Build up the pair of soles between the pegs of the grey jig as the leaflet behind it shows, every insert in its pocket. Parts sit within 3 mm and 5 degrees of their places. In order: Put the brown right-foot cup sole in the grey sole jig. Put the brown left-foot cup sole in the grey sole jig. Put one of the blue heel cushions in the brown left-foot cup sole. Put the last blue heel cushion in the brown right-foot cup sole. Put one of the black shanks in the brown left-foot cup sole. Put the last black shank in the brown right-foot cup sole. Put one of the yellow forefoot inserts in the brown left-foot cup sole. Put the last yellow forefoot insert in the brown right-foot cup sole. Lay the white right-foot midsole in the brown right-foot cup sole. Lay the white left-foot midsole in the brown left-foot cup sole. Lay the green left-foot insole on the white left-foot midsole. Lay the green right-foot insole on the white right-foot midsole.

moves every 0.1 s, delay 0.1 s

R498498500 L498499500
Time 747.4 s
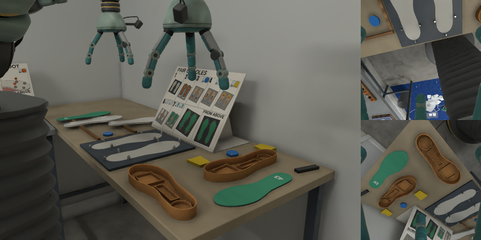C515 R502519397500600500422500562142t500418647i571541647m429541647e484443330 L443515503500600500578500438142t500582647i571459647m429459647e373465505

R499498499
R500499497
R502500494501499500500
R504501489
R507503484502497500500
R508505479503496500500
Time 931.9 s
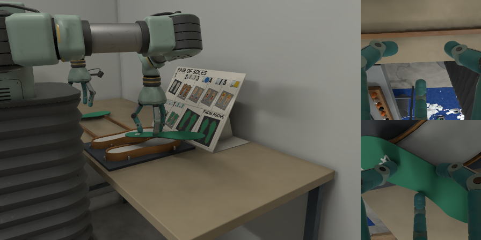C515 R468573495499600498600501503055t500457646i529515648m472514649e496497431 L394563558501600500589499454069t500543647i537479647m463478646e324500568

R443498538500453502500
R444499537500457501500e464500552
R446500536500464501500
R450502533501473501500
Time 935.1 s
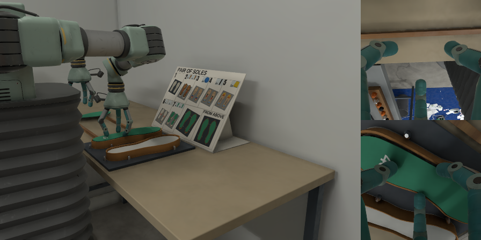C515 R439581516498600498581503558055t500457646i530514648m472514649e475502459 L394563558501600500589499454069t500543647i537479647m463478646e324501568

Ri500501500m499500500
Rt500498500i501501500m499501500
Ri502502500m498502500
Rt500501500
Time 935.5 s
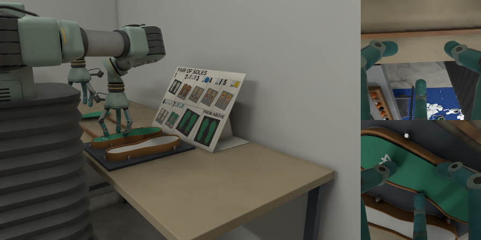C515 R439581516498600498581503558058t500456646i530515648m471515649e475502459 L394563558501600500589499454069t500543647i537479647m463478646e324501568

Rt500503500i502501500
R499497499t500506500
R499493499t500505500i502501500m499500500
R499488499m499501500
R500483499i504503499m494504499
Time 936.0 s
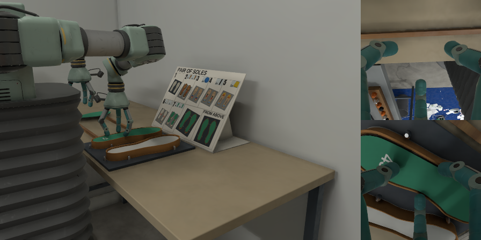C515 R439580516498600497581503558056t500461646i532516648m470515649e475502459 L394563558501600500589499454069t500543647i537479647m463478646e324501568

R500483499i502503499m496504498
Ri501502499
Ri499501499m500501499
hold
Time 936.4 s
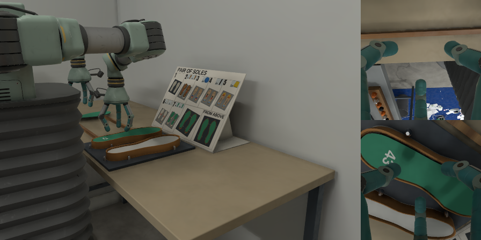C515 R439576516498600498581503558061t500462646i534519647m466519647e475499458 L394563558501600500589499454069t500543647i537479647m463478646e324501568

hold
R509492486 L493502512
R519485472500502500500m501500500 L485505527
R531478456500504500500e537486461 L477509543500499501500
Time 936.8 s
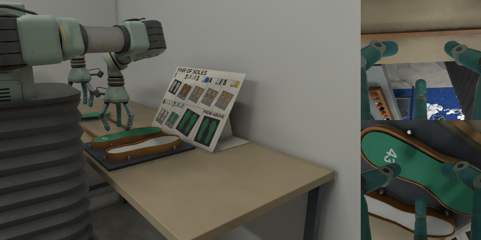C515 R441575513498600497581503558060t500462646i533519646m466519647e477497456 L393563561501600500589499454069t500543647i537479647m463478646e322501567

R538476447500507500500 L472511552
R541475442500509499500 L470513557500498502500
R543475440500511499500 L468514559499498502500
R543475439500512499500 L468514560
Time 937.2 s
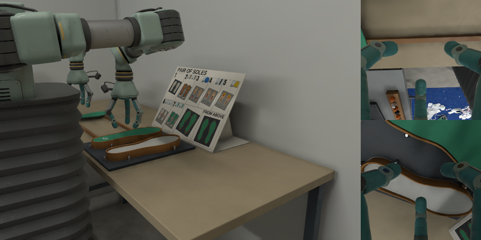C515 R453567497499600498586502551060t500462646i533519646m467519647e490492440 L384568578499600499590500456069t500543647i537479647m463478646e316501564

R543476439500512500500 L468514560500498501500
R543475439500512500500 L469515559500498501500
R543475439500512500500 L470516555
R543475439500512499500 L475518546500499501500
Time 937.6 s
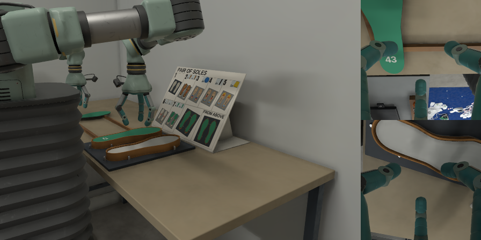C515 R469559476499600499593501538060t500462646i533519646m467519647e500486418 L374573599498600497591500458069t500543647i537479647m463478646e315501564

R543476439500512499500 L480519534501499501500
R543476439500512499500 L487515520
R543476439500512500500e504490426
R542475439500511500500
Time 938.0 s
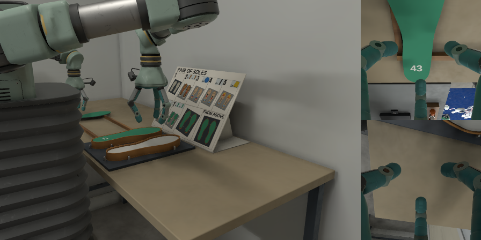C515 R481553460500600500596500527060t500462646i533519646m467519647e503481394 L370578606497600498591501458069t500543647i537479647m463478646e317502565

R541476441500510500500
R537478447
R531482455500505499500
R520488470
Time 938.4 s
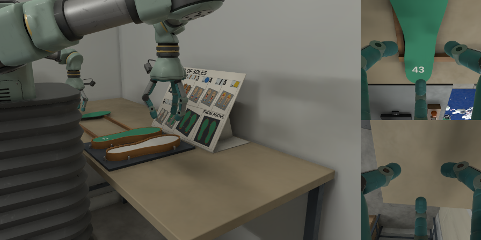C515 R492546443499600500598500519060t500462646i533519646m467519647e501479373 L370578606497600498591502458069t500543647i537479647m463478646e317502565

R511493483
R504497493499500500500
hold
hold
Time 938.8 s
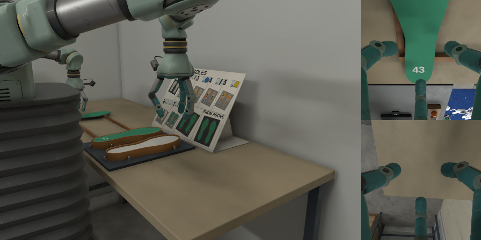C515 R495545439500600500598500518060t500462646i533519646m467519647e500478369 L370578606497600498591502458069t500543647i537479647m463478646e317502565

L500498499
L500499499
L500508499
L500518498
L500524498
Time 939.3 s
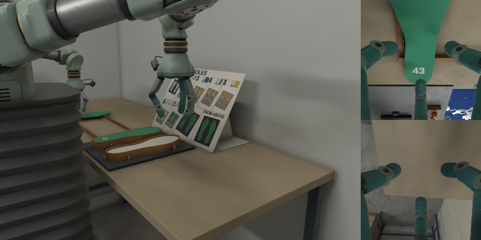C515 R495545439500600499598500518060t500462646i533519646m467519647e500478369 L370582606497600498591502458069t500543647i537479647m463478646e318503565

L499522498
L499514498
L499507498500500500500
hold
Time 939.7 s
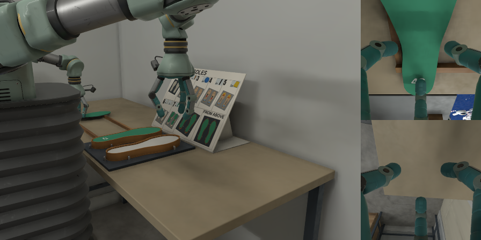C515 R495545439500600499598500518060t500462646i533519646m467519647e500478369 L370587606497600498591502458069t500543647i537479647m463478646e319503566

hold
hold
Lt500489500i493504500
hold
Lt500490499i493504500
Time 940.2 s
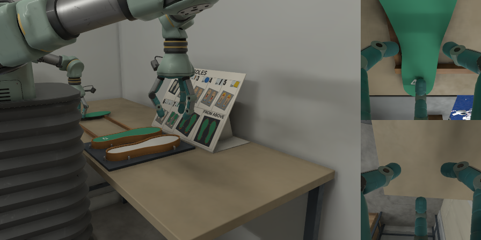C515 R495545439500600499598500518060t500462646i533519646m467519647e500478369 L370587606497600498591502458061t500535647i532481647m463478646e319504566

Lt500495500i493504500
Lt500496500i494504500
Lt500495500i494504500
Lt500495500i494505500
Lt500495499i493506499
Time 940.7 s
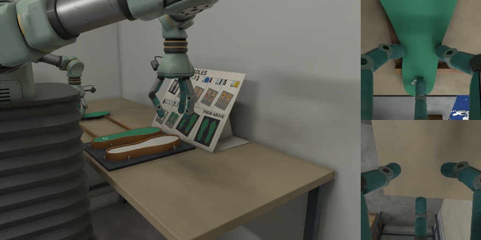C515 R495545439500600499598500518060t500462646i533519646m467519647e500478369 L370586606497600498591502458055t500530648i528483648m463478646e319504566

Lt500495498
hold
Lt500494496
hold
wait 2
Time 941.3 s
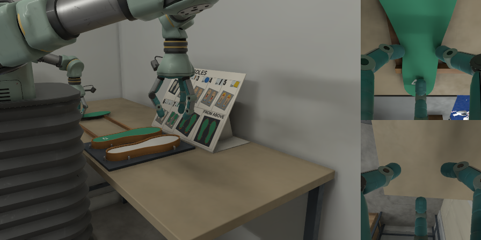C515 R495545439500600499598500518060t500462646i533519646m467519647e500478369 L370586606497600498591502458055t500530646i528483648m463478646e319504566

L499499499
L499498499
L500497499
L500496499
L500492499
L500486498
